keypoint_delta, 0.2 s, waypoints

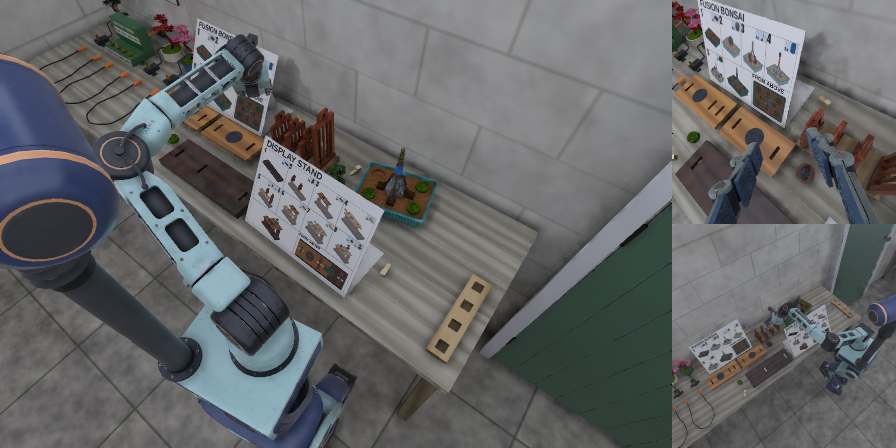R -245 705 961, -13 78 62, 98 0 20, 58. Base. Camera 1026, -1 82 57, 100 1 0

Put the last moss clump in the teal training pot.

R501500500504499500495499499 B521570528
